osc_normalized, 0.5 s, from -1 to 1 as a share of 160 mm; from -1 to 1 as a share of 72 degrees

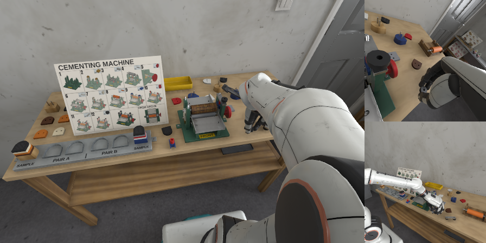R 455 -231 48, 0 1 -100, 51 -86 -1, 14, tips 20 46 176, 34 80 177, 9 83 178, -14 61 79, -31 60 72. Base. Head -10 46. Camera 20 142 588, 69 -12 -72, -17 -99 0

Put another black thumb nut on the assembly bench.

[0.001, -0.002, -0.134, 0.000, 0.000, 0.000, 1.00, 0.000, 0.000, 0.000, 0.000, 0.000, 0.000, 0.000, 0.000, 0.000, 0.000, 0.000, 0.000, 0.000, 0.000, 0.000, 0.000, 0.000, 0.000, 0.000, 0.000]
